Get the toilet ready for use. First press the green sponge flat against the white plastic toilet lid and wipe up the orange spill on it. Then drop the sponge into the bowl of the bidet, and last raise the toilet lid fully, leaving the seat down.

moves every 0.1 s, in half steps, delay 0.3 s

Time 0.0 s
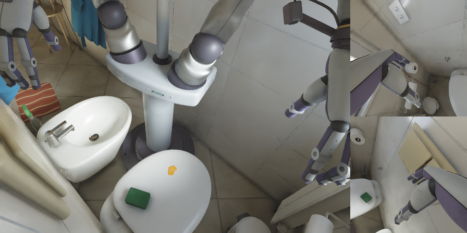C551 R433572339500600501495501400106t516488636i528615637m505616638r482616634 L556571295501600501505499600106t517512636i528385637m505384638r482384634

hold
R502500502
R505500507500498498500
R512500518502496496500
R521500529503494492500
R530500540503490488500
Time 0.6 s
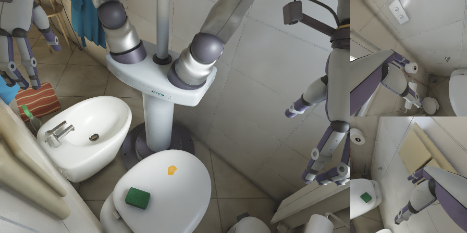C551 R433572339500600501495501400106t516488636i528615637m506616638r482616634 L556571295501600501505499600106t517512636i528385637m505384638r482384634

R536502551504486486500
R546504556504484484500
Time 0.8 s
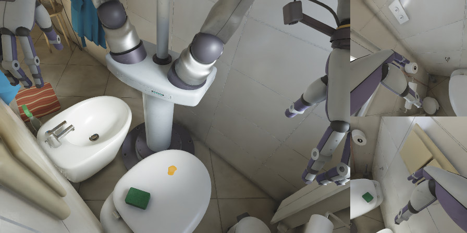C551 R434572340502600502497502400106t516488636i528615637m506616638r482616634 L556571295501600501505499600106t517512636i528385637m505384638r482384634

R556508553504482480500
R570516540503480476500
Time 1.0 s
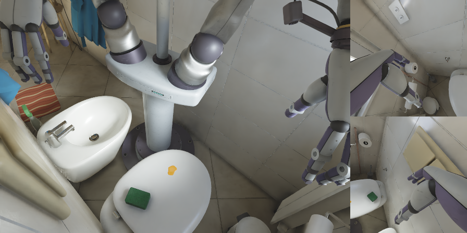C551 R437572345506600503500503400106t516488636i528615637m506616638r482616634 L556571295501600501505499600106t517512636i528385637m505384638r482384634

R586528506501480474500
R593542462499482474500
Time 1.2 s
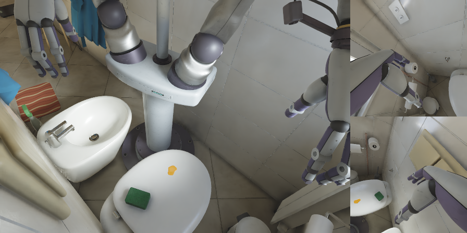C551 R442572351511599504506504400106t516488636i528615637m506616638r482616634 L556571295501600501505499600106t517512636i528385637m505384638r482384634

R591554428497488475500
R581564413494494479500
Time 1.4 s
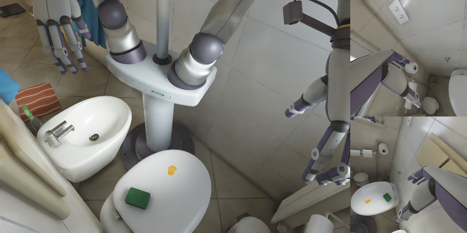C551 R453575356521598507516503401106t516488636i528615637m505616638r482616634 L556571295501600501505499600106t517512636i528385637m506384638r482384634

R576576404492498481500
R567586405490504483500
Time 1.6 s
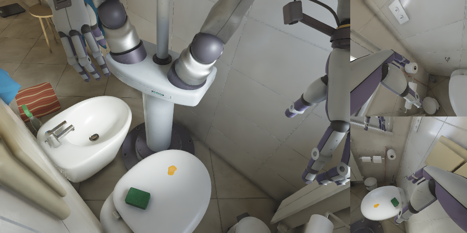C551 R463580351530595508523501403106t516488636i528615637m506616638r482616634 L556571295501600501505499600106t517512636i528385637m506384638r482384634

R561600404489508487500
R551608409491512491500
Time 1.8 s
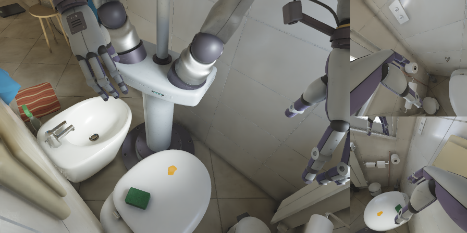C551 R471585344535594507524499403106t516488636i528615637m505616638r482616634 L556571295501600501505499600106t517512636i528385637m506384638r482384634

R540620414493518495500
R531630423492522499500
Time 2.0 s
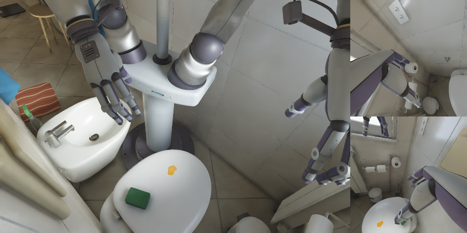C551 R479594334541591504523494403106t516488636i528615637m506616638r482616634 L556571295501600501505499600106t517512636i528385637m506384638r482384634

R520642432494522503500
R508648445497524508500
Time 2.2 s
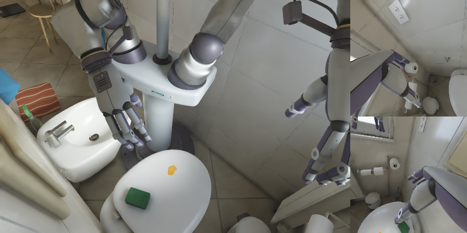C551 R486608322544590499518490402106t516488636i528615637m505616638r482616634 L556571295501600501505499600106t517512636i528385637m506384638r482384634

R499652460501526512500
R491650475502526516500
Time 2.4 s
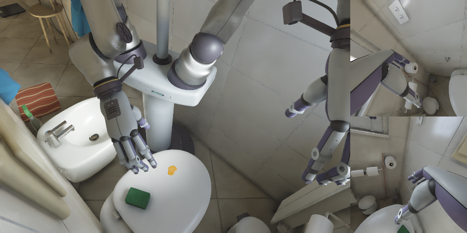C551 R488619316544590495512488401106t516488636i528615637m505616638r482616634 L556571295501600501505499600106t517512636i528385637m505384638r482384634

R483650490506524521500
R479644506507522523500
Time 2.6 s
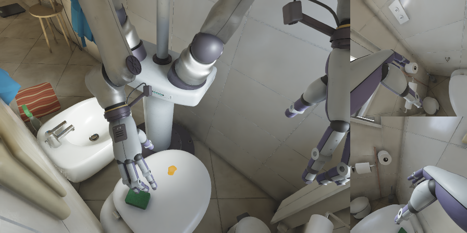C551 R489635310541591490504488401106t516488636i528615637m506616638r482616634 L556571295501600501505499600106t517512636i528385637m505384638r482384634

R476636517509520523500
R477622526512518521500
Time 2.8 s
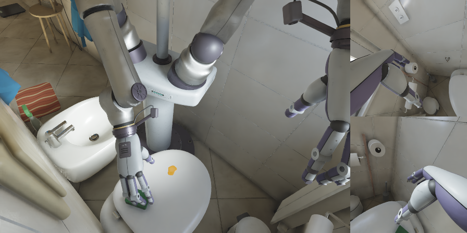C551 R488652307535593487495488401106t516488636i528615637m506616638r482616634 L556571295501600501505499600106t517512636i528385637m506384638r482384634

R476610531512516519500
R476594535512514519500
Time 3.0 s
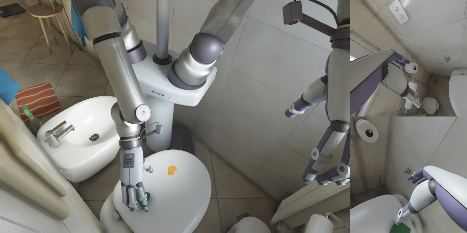C551 R485668307525596488488491401106t516488636i528615637m506616638r482616634 L556571295501600501505499600106t517512636i528385637m506384638r482384634

R478580536510510517500
R482566532509508513500
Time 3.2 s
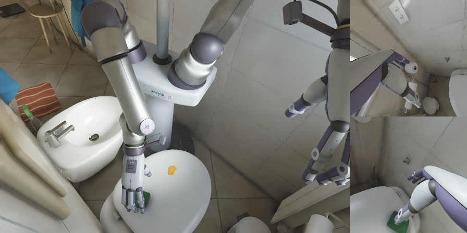C551 R482682310517598491482494402106t516488636i528615637m506616638r482616634 L556571295501600501505499600106t517512636i528385637m506384638r482384634

R489548525507506509500
R492532517507504507500
